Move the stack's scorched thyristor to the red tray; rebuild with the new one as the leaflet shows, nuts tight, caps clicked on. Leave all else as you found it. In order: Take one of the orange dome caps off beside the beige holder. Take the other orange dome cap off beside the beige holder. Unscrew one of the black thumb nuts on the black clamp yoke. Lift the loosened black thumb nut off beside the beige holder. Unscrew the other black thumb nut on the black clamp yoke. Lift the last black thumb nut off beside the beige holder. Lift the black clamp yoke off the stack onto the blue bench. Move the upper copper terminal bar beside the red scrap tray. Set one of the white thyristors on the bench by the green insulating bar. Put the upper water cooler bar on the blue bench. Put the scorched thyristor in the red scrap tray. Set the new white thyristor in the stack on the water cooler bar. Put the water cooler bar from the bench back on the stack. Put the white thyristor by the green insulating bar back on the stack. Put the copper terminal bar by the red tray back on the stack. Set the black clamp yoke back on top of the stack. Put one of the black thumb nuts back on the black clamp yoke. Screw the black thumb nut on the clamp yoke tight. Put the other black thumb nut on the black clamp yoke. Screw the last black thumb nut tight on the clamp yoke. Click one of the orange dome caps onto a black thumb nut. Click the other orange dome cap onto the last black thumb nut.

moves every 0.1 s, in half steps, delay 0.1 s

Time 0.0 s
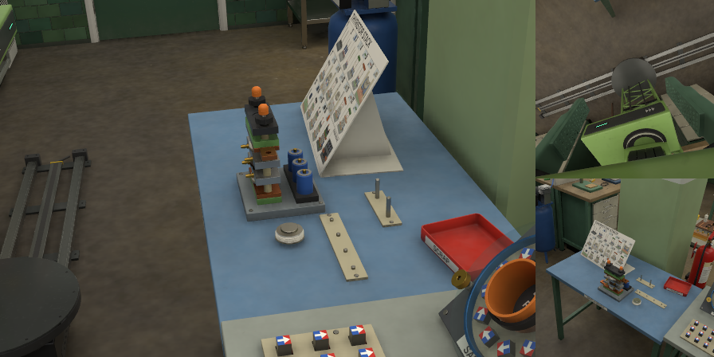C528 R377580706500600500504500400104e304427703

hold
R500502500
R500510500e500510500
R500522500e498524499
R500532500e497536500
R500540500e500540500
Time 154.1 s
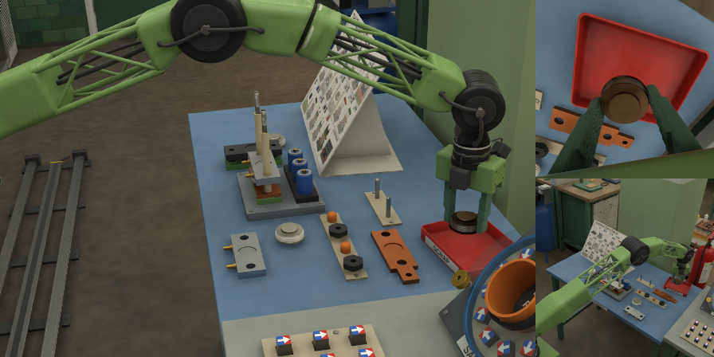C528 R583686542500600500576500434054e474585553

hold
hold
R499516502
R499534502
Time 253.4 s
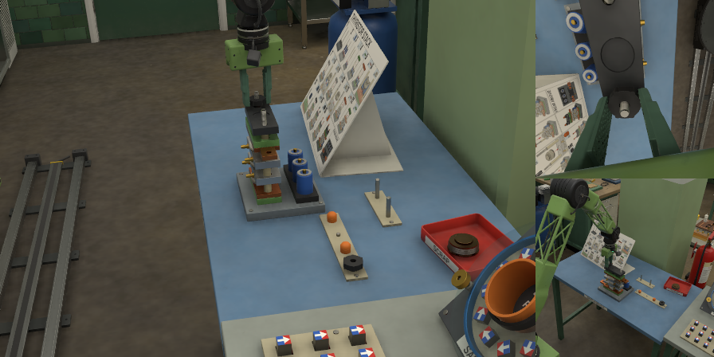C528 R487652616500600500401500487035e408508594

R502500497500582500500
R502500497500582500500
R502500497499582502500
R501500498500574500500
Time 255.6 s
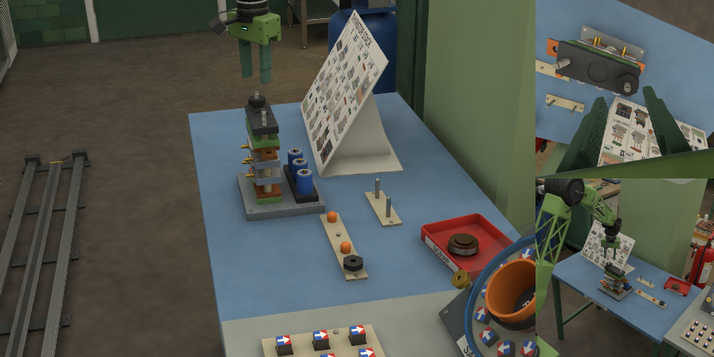C528 R488636614500600500429500571045e400502591

R540504418500464500500
R544520413500462500500
R544532413500462500500
R542538417500462500500
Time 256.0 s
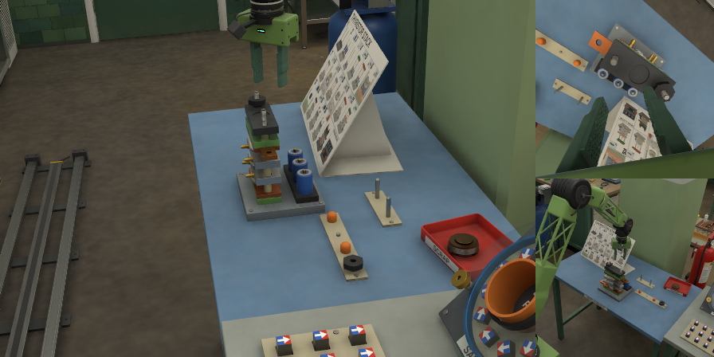C528 R497636597500600501413499550045e405504583

R540542418498462499500
R540544418498462499500
R540546418500462500500
R539550420500462500500
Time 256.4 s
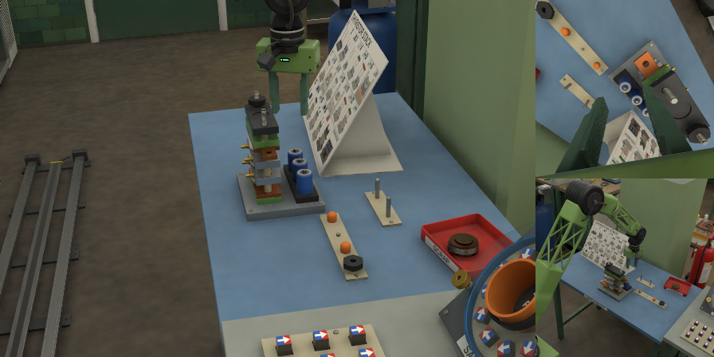C528 R507646577499600500402499519045e418512572

R538552422498462499500
R538552422498462499500
R540552423500462500500
R539556424500462500500
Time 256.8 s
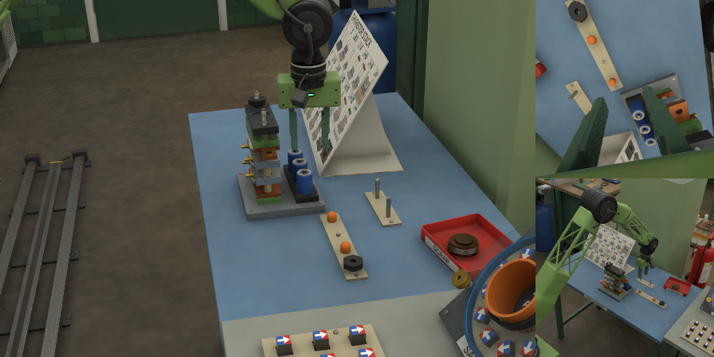C528 R515657560499600500400499490045e428521563

R537558426500462497500
R535560427500462497500
R536562428500462500500
R534564431500462500500
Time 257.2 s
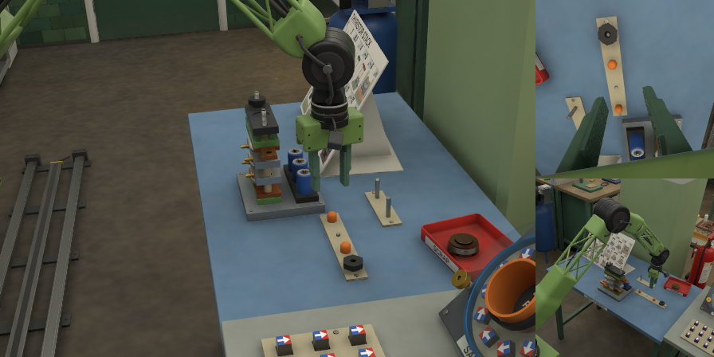C528 R522668546500600500406500465045e436529555

R532566437498464499500
R524560448498468499500
R519552467500476500500
R508532481500486500500
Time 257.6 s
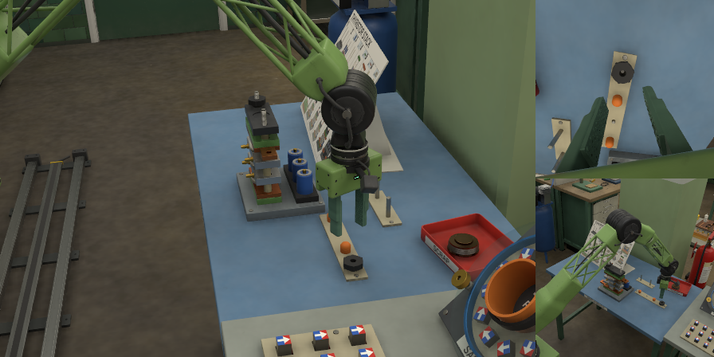C528 R529682532499600500419499441045e446540547

R502512494
R500502500
hold
hold
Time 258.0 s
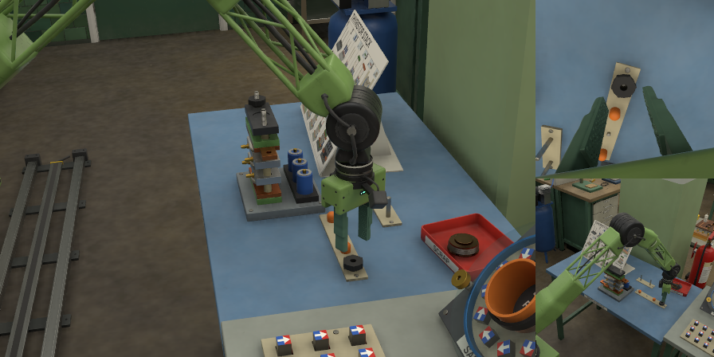C528 R530686530499600500423499437045e448544545

R499514502
R500532503500500497500
R502548504
R500548503
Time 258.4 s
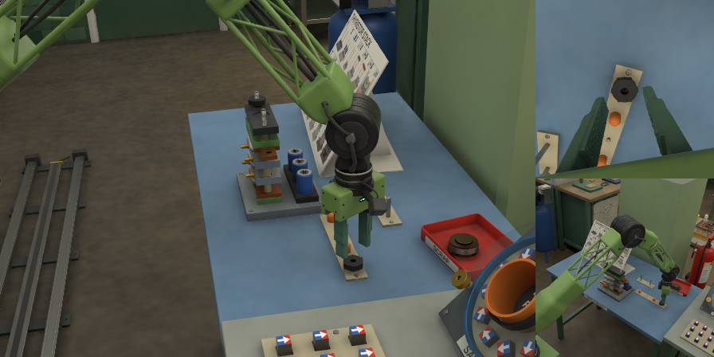C528 R530692530500600500423500437045e451547545

R500542500
R500530500
R500514500
hold
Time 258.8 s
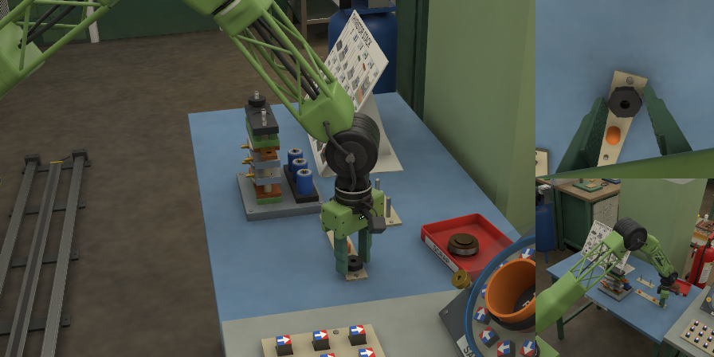C528 R531699531500600500423500437045e453550544

hold
hold
R500500500500500500460
R500500500500500500460
R500500500500500500460
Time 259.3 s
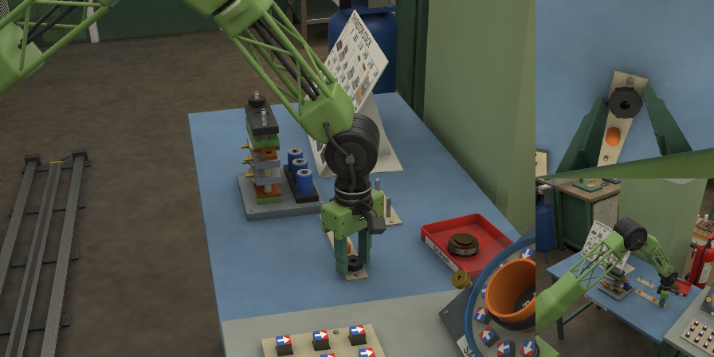C528 R530699531501600500423500437045e453550544

R500500500500500500464
hold
hold
R500496500
